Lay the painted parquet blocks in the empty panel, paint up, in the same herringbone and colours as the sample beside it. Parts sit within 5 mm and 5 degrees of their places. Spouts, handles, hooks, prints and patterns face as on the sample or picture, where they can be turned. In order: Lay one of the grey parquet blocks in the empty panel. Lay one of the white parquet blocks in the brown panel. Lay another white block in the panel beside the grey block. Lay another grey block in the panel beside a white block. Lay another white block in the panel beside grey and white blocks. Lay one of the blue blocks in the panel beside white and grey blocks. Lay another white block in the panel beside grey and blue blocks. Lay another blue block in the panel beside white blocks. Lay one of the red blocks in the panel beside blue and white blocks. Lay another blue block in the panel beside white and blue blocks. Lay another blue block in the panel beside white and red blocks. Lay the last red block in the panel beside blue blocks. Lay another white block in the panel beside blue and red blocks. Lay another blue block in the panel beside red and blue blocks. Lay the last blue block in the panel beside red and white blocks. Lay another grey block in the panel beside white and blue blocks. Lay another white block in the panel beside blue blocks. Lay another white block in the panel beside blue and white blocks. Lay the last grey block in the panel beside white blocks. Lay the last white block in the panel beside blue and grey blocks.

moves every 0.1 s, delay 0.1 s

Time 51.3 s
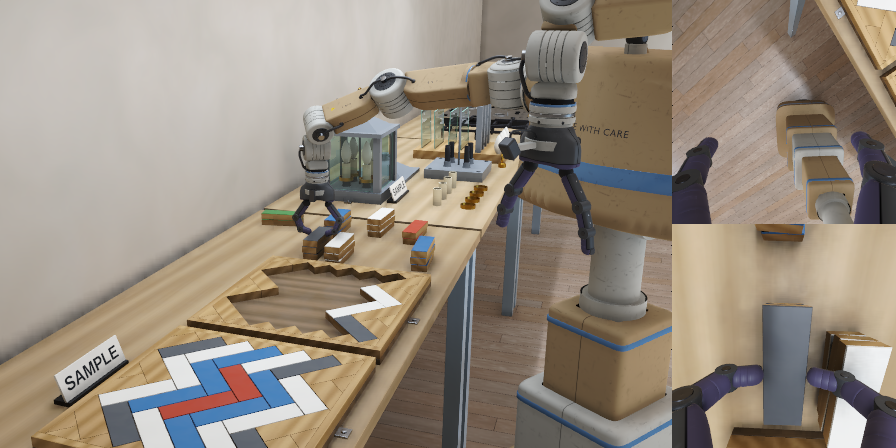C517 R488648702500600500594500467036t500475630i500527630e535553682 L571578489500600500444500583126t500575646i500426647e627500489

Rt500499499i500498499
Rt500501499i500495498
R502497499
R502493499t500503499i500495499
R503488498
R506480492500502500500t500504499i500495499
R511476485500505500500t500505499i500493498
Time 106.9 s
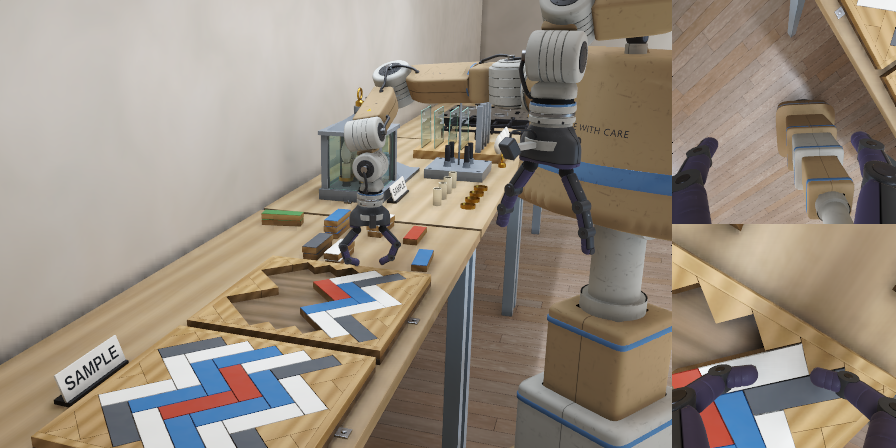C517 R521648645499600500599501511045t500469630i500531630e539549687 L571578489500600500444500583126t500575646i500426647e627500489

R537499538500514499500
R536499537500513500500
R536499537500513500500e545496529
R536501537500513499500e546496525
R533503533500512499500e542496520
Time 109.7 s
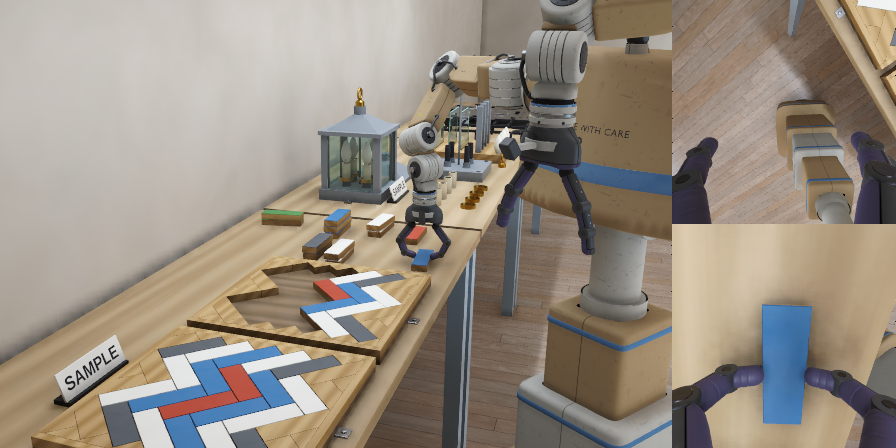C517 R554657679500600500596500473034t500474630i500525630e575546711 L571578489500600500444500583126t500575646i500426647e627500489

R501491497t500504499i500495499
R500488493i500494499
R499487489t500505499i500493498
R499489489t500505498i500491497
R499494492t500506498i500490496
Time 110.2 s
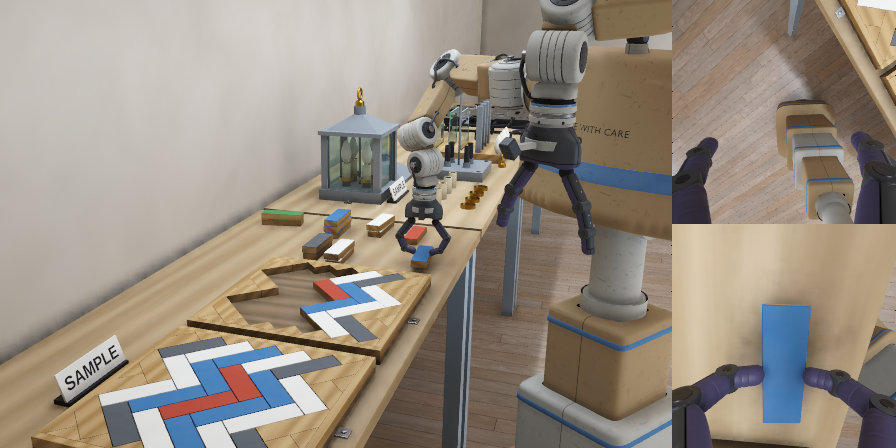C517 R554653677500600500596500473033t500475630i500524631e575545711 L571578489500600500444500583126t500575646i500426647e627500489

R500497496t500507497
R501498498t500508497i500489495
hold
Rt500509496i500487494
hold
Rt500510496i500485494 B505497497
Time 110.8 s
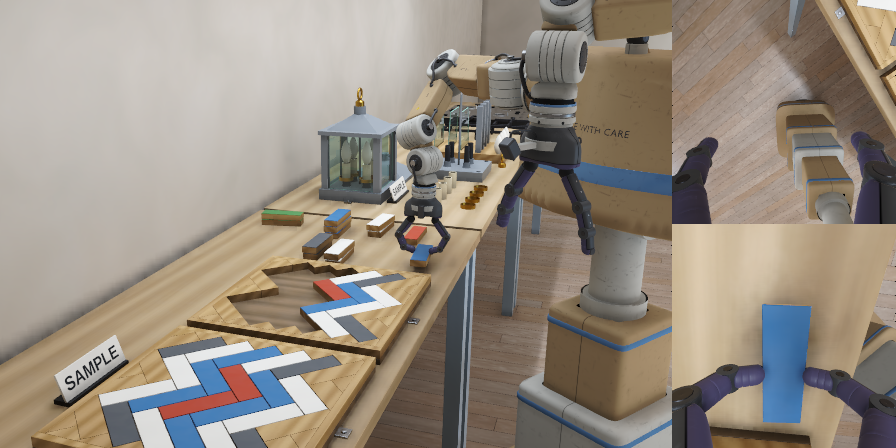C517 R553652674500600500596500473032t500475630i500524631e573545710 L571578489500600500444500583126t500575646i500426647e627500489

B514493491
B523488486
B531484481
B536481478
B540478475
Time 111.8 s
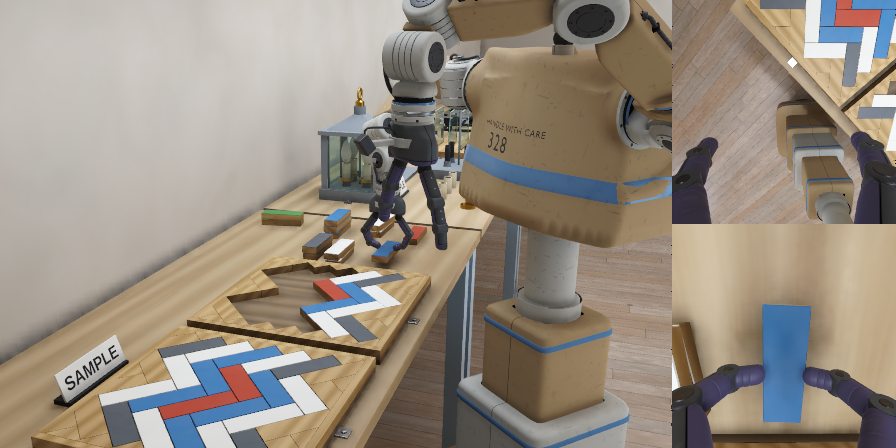C517 R530652683500600500592500460032t500475631i500524631e555545716 L523578497500600500456500590126t500575646i500426647e578500490

B515492491
hold
hold
hold
hold
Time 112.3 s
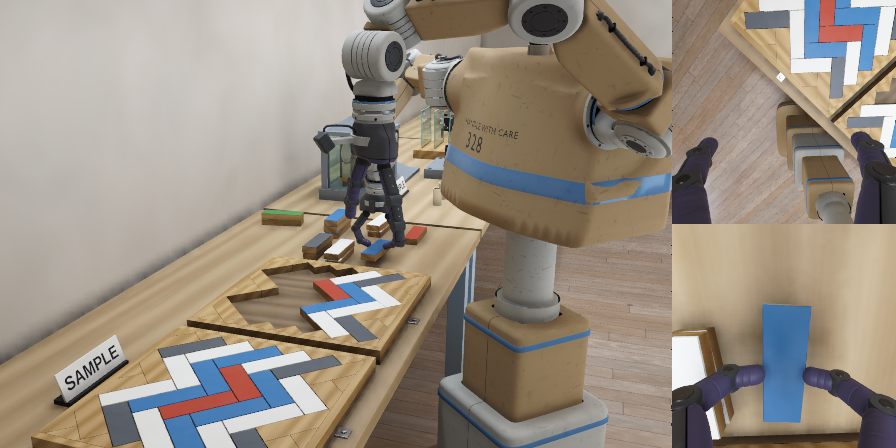C517 R526652686500600500590500457032t500475631i500524631e552545718 L513577500500600500458500591126t500575646i500426647e568500490

hold
hold
hold
hold
R501493499
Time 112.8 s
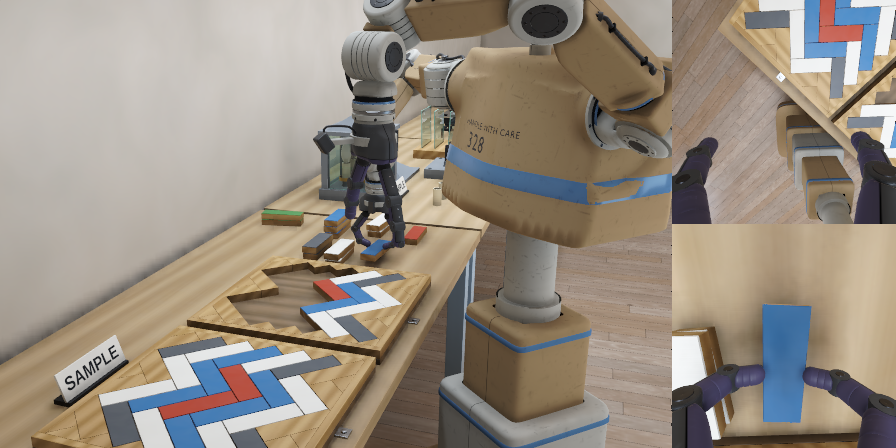C517 R526652686500600500590500457032t500475631i500524631e551545718 L513578500500600500458500591126t500575646i500426647e568500491

R499488498
R494482493500498500500
R488479486500495500500
R479485474500492500500
R472493464500490500500
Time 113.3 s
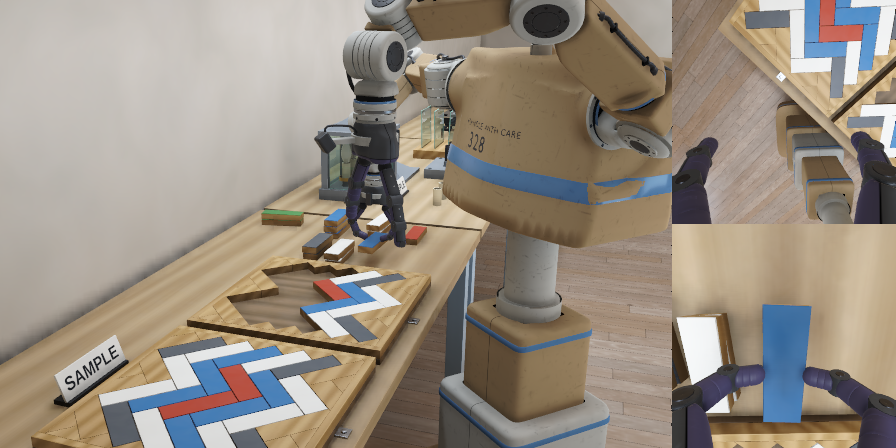C517 R523645683500600500592500460032t500475631i500524631e550544718 L513578500500600500458500591126t500575646i500426647e568500491

R471497458500489500500
R474498456500489500500
R477498454500489500500
R479498452500489500500
R481499452500489501500e453502457
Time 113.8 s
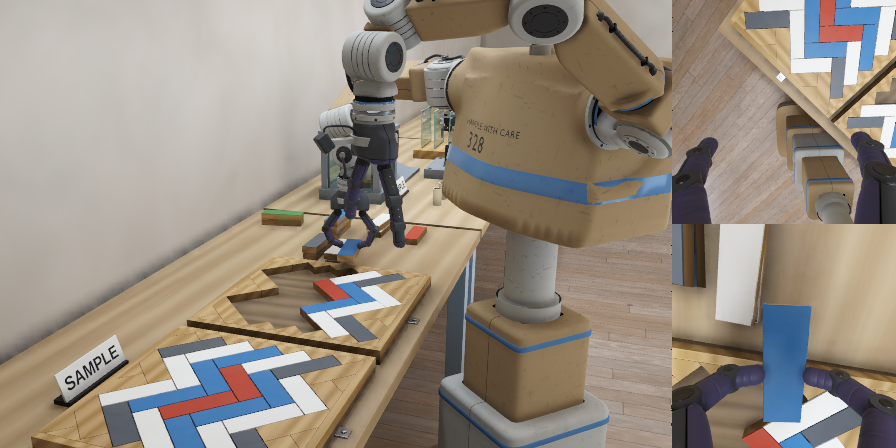C517 R507644660500600500598500480032t500475631i500524631e519548705 L513578500500600500458500591126t500575646i500426647e568500491

R483499451500489501500e458501454 L502499500
R484498450500488500500
R487498450500488500500
R488498449499489501500
R488498448499489501500
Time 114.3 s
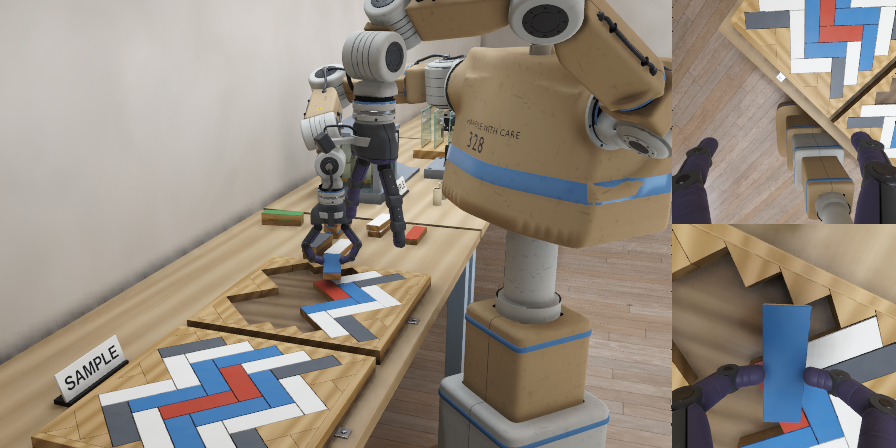C517 R496644633500600501600500502032t500475631i500524631e497550680 L513578500500600500458500591126t500575646i500426647e568500491

R489498449500488500500
R488498450500489500500
R488498450499489501500
R488499451499489501500e496497449
R489499453500489501500e500498451
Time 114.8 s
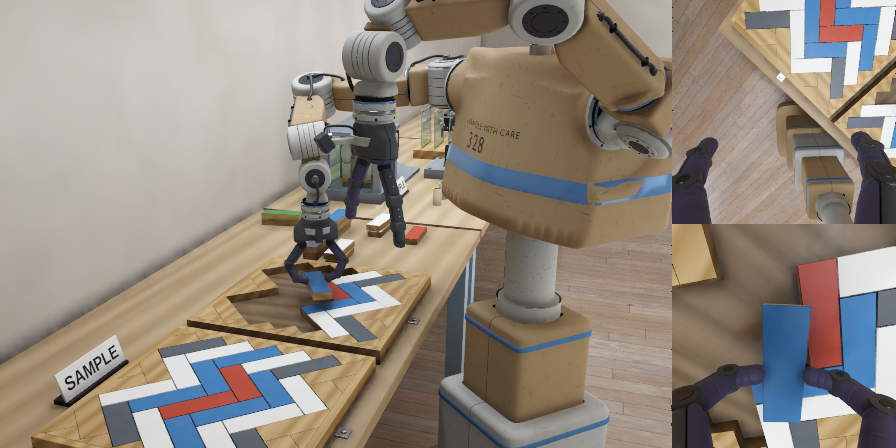C517 R488644605500600500597500523032t500475631i500524631e489551653 L513578500500600500458500591126t500575646i500426647e568500491

R489498455500490501500e504500454
R492501463499492500500e505502461
R494505472499494500500
R497506485499496501500
R499505494
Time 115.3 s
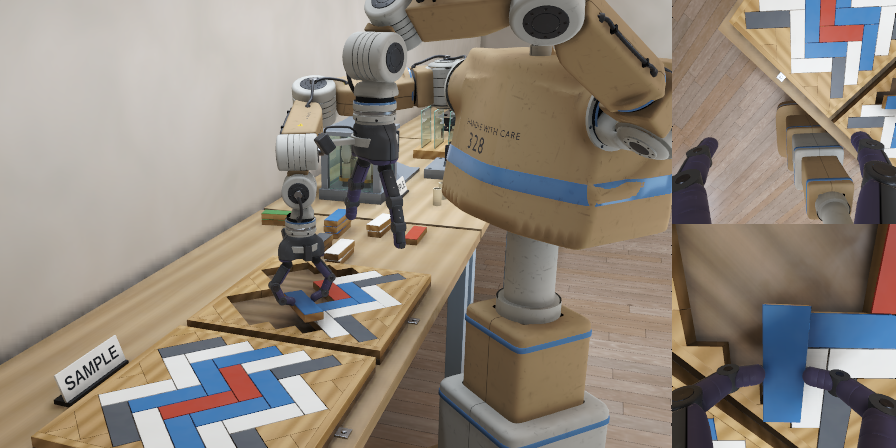C517 R482646583501600500592499540032t500475631i500524631e490551630 L513578500500600500458500591126t500575646i500426647e568500491

R501503499
hold
R501499501
hold
hold
hold
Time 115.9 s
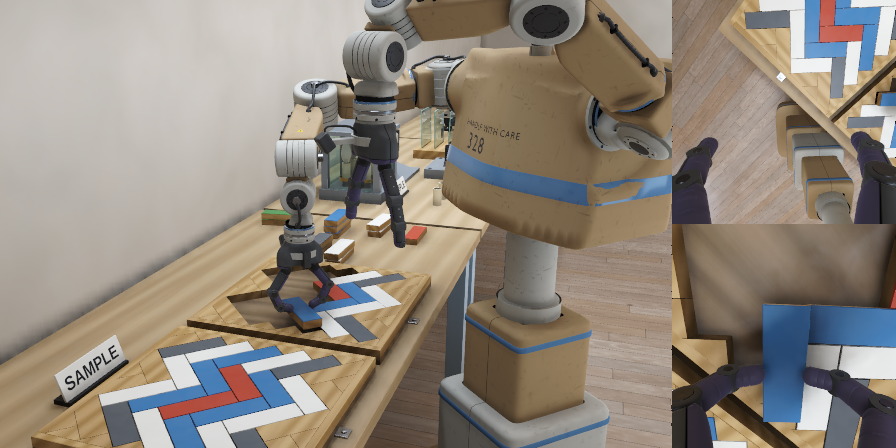C517 R482648581500600499591500541032t500475631i500524631e491553628 L513578500500600500458500591126t500575646i500426647e568500491

hold
R501498501
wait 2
R501499501
R501501501501500500500
R501502501
R502503500
R502503500
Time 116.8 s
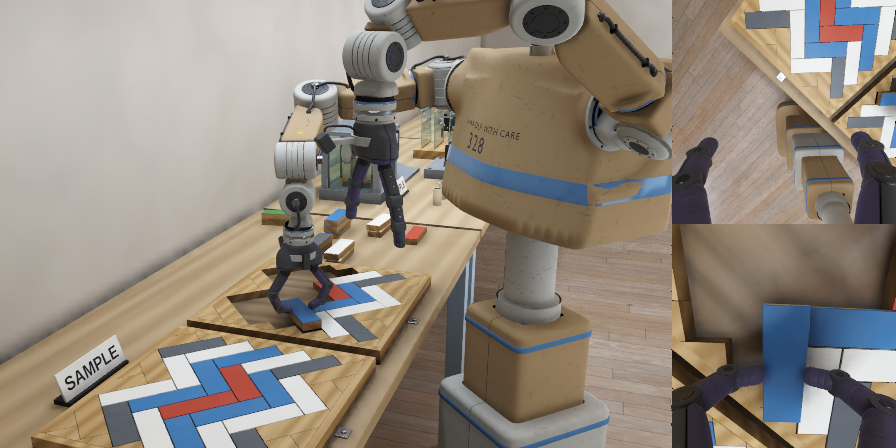C517 R482649581500600500591500541032t500475631i500524631e491553627 L513578500500600500458500591126t500575646i500426647e568500491

R501504501
R501504501
R502503500
R502503500
R502504500
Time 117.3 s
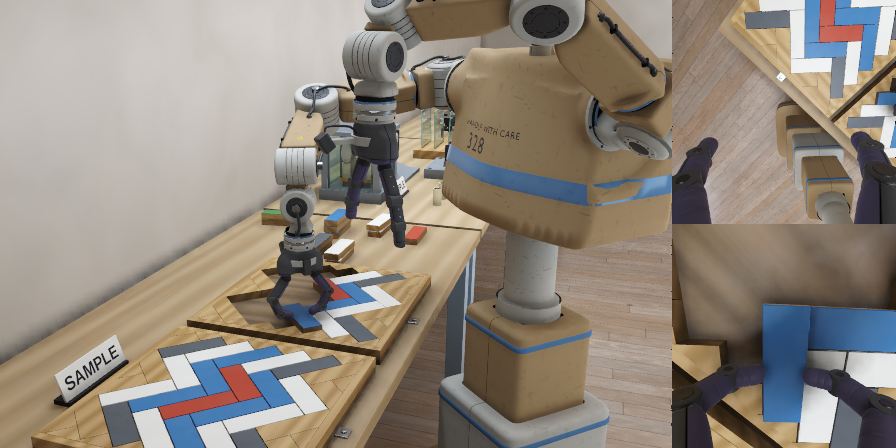C517 R482651581500600500591500541032t500475631i500524631e492555627 L513578500500600500458500591126t500575646i500426647e568500491

R502503500
R502501500
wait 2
Rt500505497i500493497
Rt500501500i500499500
Rt500498500i500502500
Rt500495500i500505500
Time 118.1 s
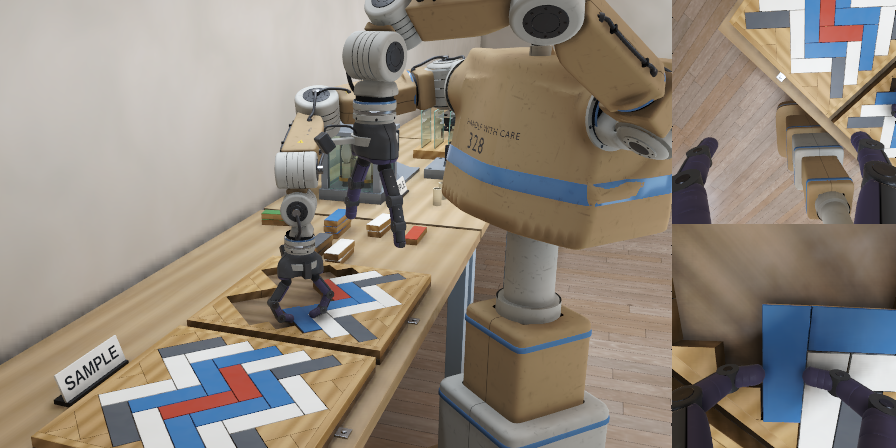C517 R482653581500600500591500541032t500475631i500524631e492556626 L513578500500600500458500591126t500575646i500426647e568500491

Rt500493500i500508500
Rt500495500i500508500
Rt500498499i500507500
hold
R501496501
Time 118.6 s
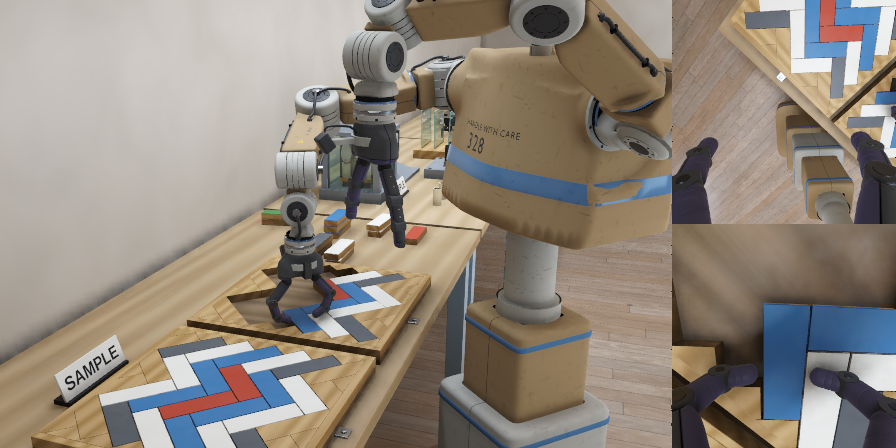C517 R482653581500600500591500541046t500469631i500531630e492556626 L513578500500600500458500591126t500575646i500426647e568500491

R501491502
R502487509500501500500i500498500
R504486521500503500500
R505487534500504500500i500497500
R505492545500506500500
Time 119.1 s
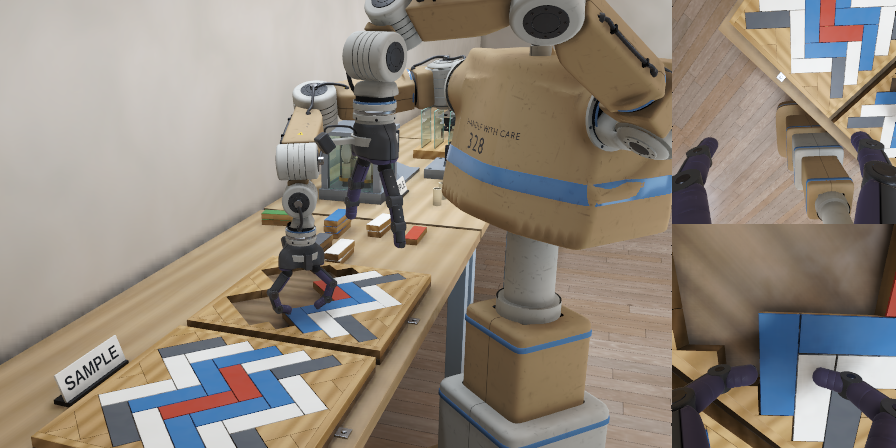C517 R483649585500600500592500539047t500469630i500532631e490553632 L513578500500600500458500591126t500575646i500426647e568500491

R506495552500507500500
R507496554500507499500
R506497552500507499500
R506497551500507500500
R507496552501507500500e512494547
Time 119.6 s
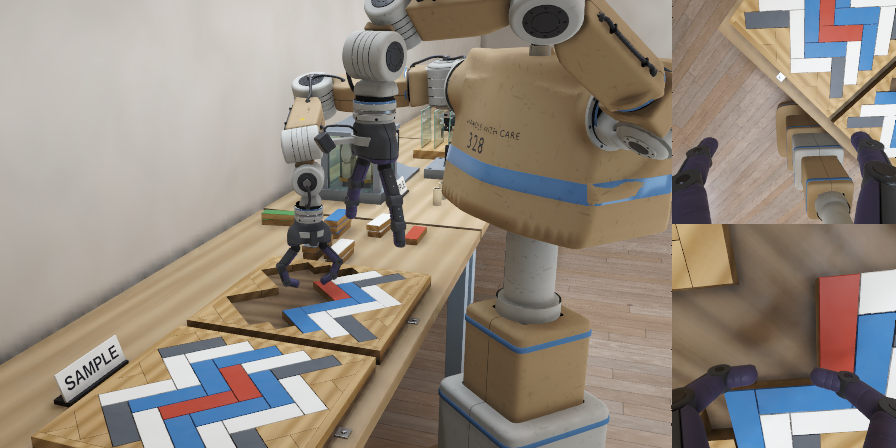C517 R486646612500600500596500527045t500469630i500531631e490552660 L513578500500600500458500591126t500575646i500426647e568500491

R507496553501507499500e516492547
R506496552501507499500
R506497551501507500500
R506497551500507500500
R507496551500507500500
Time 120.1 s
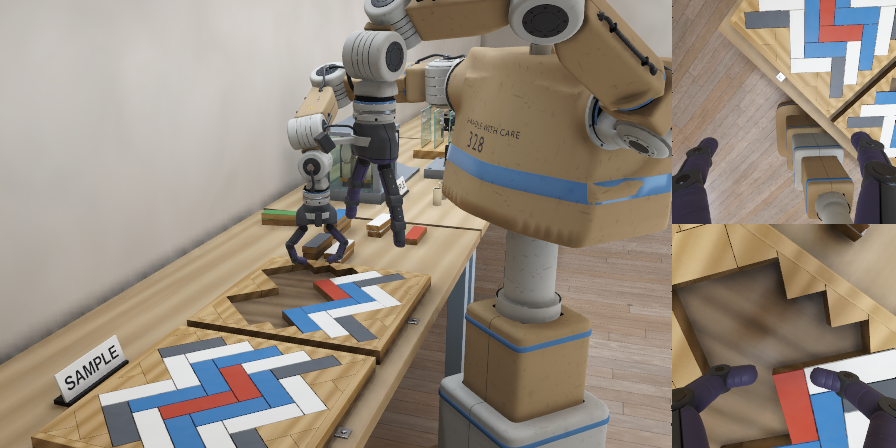C517 R489645642500600500599500514045t500469630i500531631e501549687 L513578500500600500458500591126t500575646i500426647e568500491

R507496551501507500500
R507496552501507500500
R506496551500507500500
R506496552500507500500
R507496552501507500500
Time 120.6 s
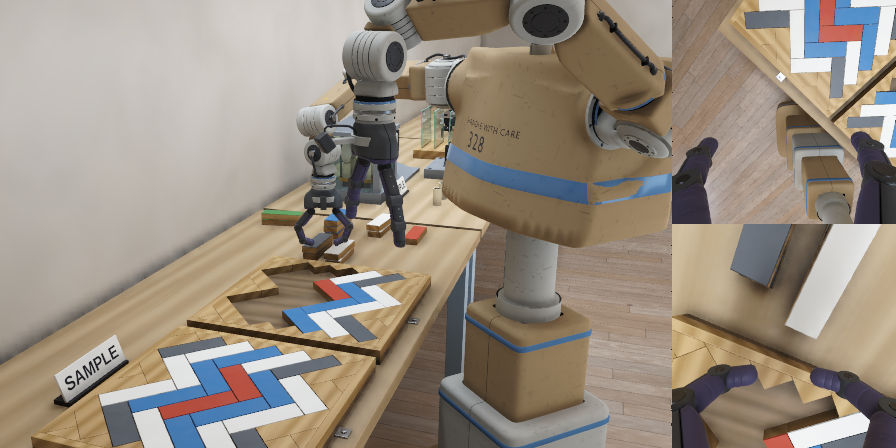C517 R493644670500600499600500500045t500469630i500531631e522547707 L513578500500600500458500591126t500575646i500426647e568500491

R507496552501507500500
R506496552501507500500e529500511
R506496552501507500500e526501509
R506497552500507500500e521501506
R506496552500507501500
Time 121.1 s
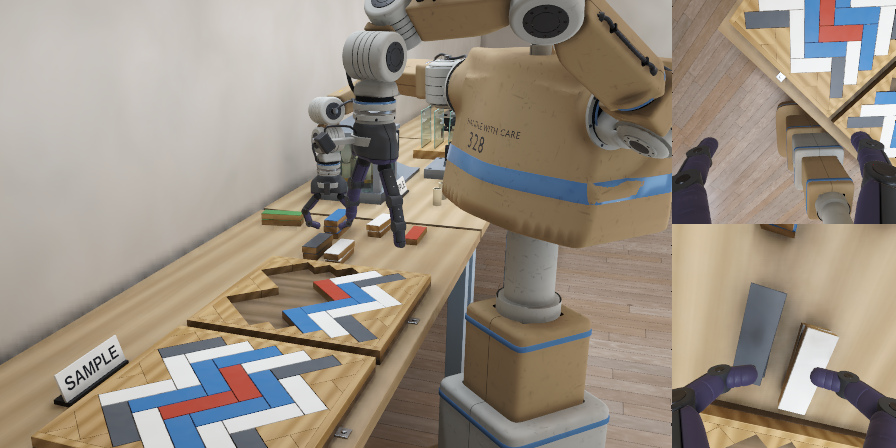C517 R496642700501600500599499487045t500469630i500531631e540546715 L513578500500600500458500591126t500575646i500426647e568500491

R506496551501507501500
R507496551502508500500
R507496550501507500500
R506496549501507500500
R505498543501506500500
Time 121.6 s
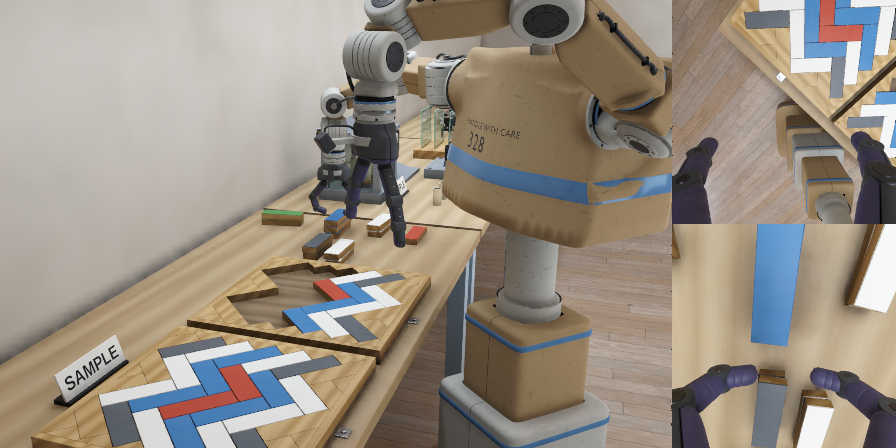C517 R499641726500600499597499474045t500469630i500531631e545545717 L513578500500600500458500591126t500575646i500426647e568500491

R505501535501505500500
R503504523
R502506512501502501500
R502504504
hold
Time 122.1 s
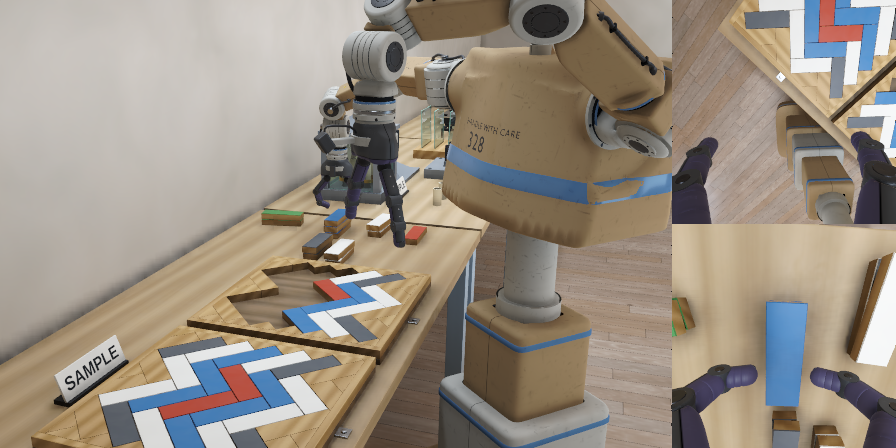C517 R501643745500600499594500466045t500469630i500531631e539546715 L513578500500600500458500591126t500575646i500426647e568500491

hold
hold
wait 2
R502498498
hold
hold
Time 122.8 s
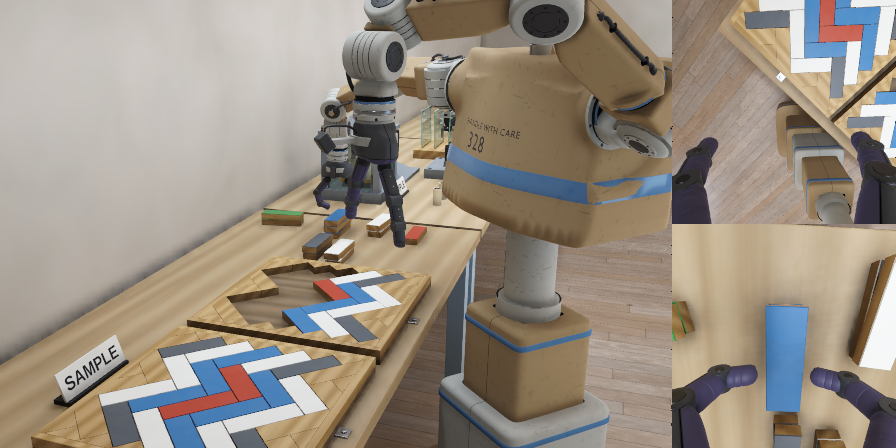C517 R501644745500600500594500466045t500469630i500531631e539546715 L513578500500600500458500591126t500575646i500426647e568500491

hold
R501504499
R502509498
R502508498500499500500
R501506499
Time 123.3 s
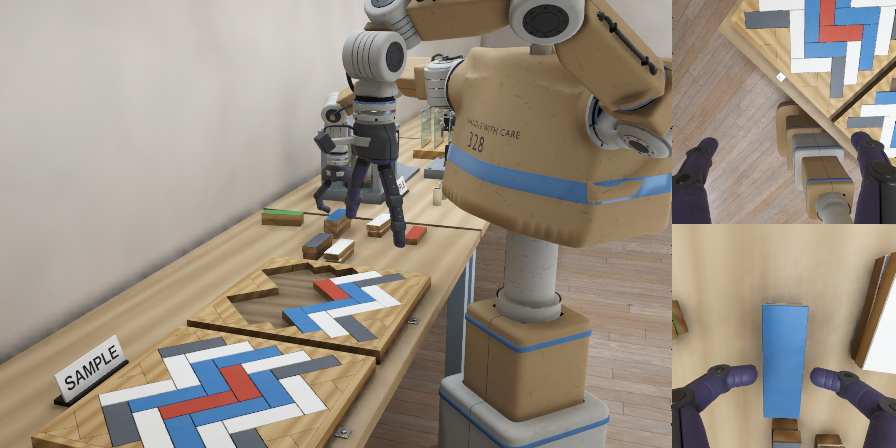C517 R502647745500600500594500466045t500469630i500531631e538546715 L513578500500600500458500591126t500575646i500426647e568500491

hold
hold
hold
R502498499t500507500i500495500
hold
Rt500506500i500495500
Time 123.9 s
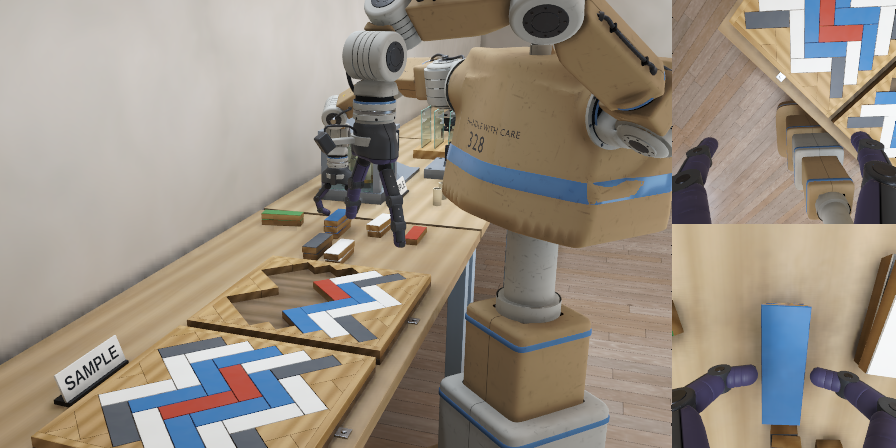C517 R502648745500600500594500467043t500470630i500530631e537547714 L513578500500600500458500591126t500575646i500426647e568500491

Rt500503500i500495500
Rt500499500i500498499
Rt500501499i500495498
hold
R501494498500501500500t500503499i500495499
R501490494t500503499
R502489484500503500500t500504499i500495499e512499503
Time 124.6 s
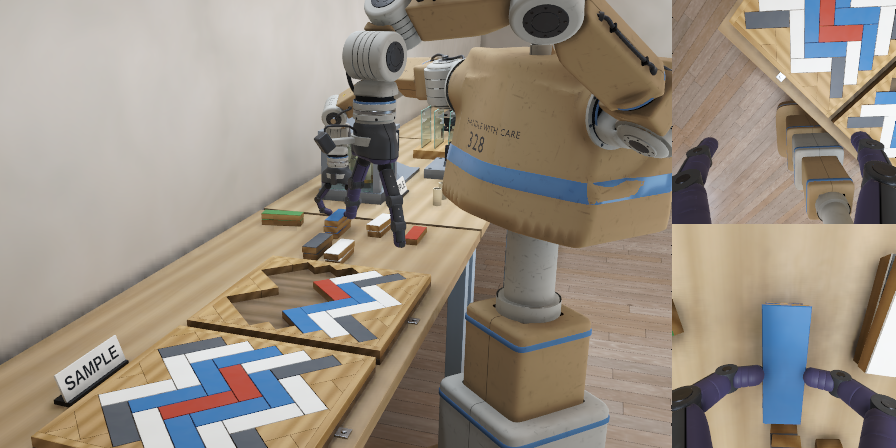C517 R501648745500600500594500466033t500475630i500524630e538547714 L513578500500600500458500591126t500575646i500426647e568500491

R501489472500506500500t500505498i500494498e516501505
R500491461500509500500i500493497e516501504
R500495453500511500500t500506498i500491497e512503503
R501497450500511500500
R500498449499511500500t500507497i500490496
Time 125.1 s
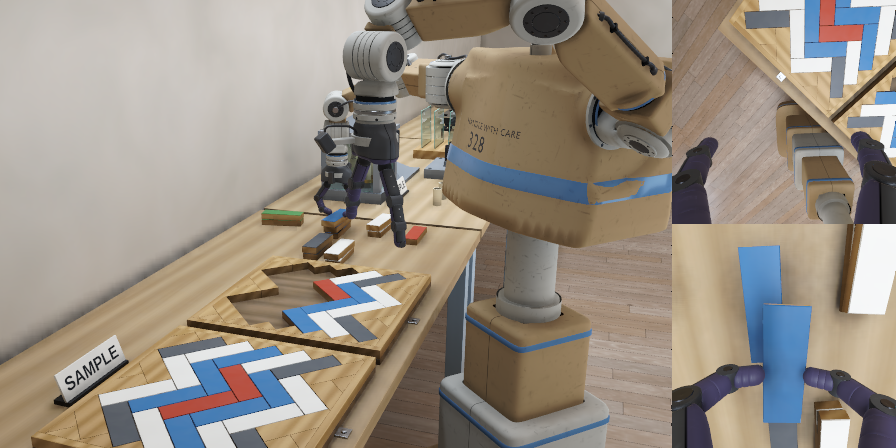C517 R501644728500600501589500454032t500475630i500524631e547547717 L513578500500600500458500591126t500575646i500426647e568500491

R500498448499512500500t500508497i500488495
R500498448499512499500
R501499449499511499500t500509496i500486494
R500499449499511500500
R500498449499512500500
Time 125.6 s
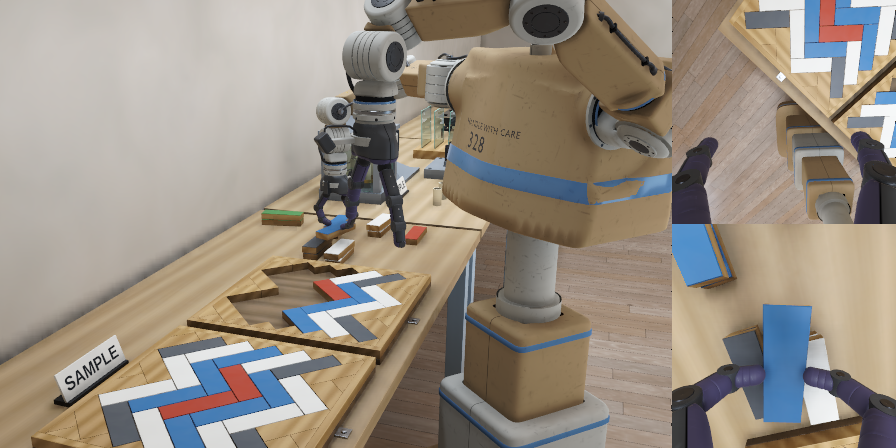C517 R500644700500600501577501436032t500475630i500524631e543548716 L513578500500600500458500591126t500575646i500426647e568500491

R501498449499512500500
R500498449499511500500
R500498448499512500500
R500498450499512499500
R500498449499512499500e457498470
